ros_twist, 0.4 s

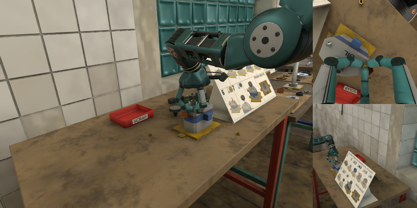R 542 -81 88, 0 1 -100, -21 98 1, 13, tips 0 -15 135, 13 8 135, -12 7 134. Base. Camera 101 353 346, 79 -51 -34, -56 -83 -8

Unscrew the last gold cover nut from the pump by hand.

twist: {linear: {x: 0.001, y: 0.000, z: 0.001}, angular: {x: -0.02, y: 0.00, z: -2.13}}
gripper: {position: 0.015}
thumb: {thumb_x: 0.000, thumb_y: -0.004, thumb_z: 0.003}
index: {index_x: 0.003, index_y: 0.001, index_z: 0.001}
middle: {middle_x: -0.005, middle_y: 0.002, middle_z: 0.002}
cmd_vel: {linear: {x: 0.000, y: 0.000}, angular: {z: 0.000}}
